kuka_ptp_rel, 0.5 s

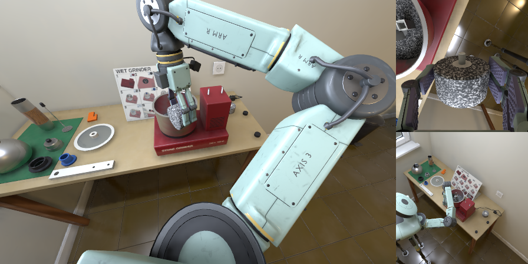R joints 45 119 -64 109 -49 109 121, 560 110 1072, -9 -10 -99, -69 -71 14, 79. Torso joints 614. Base. Head 8 47. Camera 236 11 1343, 67 9 -73, 14 -99 0

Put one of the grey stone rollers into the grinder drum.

PTP_REL {A1 -18.89, A2 0.58, A3 -11.82, A4 -19.80, A5 -6.82, A6 3.06, A7 -12.15}
GRIP(67.2)
